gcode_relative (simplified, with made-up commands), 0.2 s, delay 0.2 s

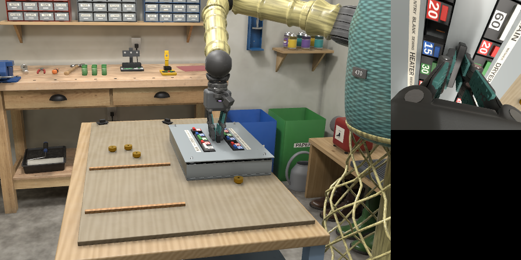R 570 -206 93, 0 1 -100, 99 -12 0, 12. Base. Camera 1054 1020 528, -30 -90 -31, -95 31 2

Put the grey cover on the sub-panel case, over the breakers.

G91 G1 X-0.4 Y-0.3 Z-3.1 A0.0 B0.0 C0.0 S0.1
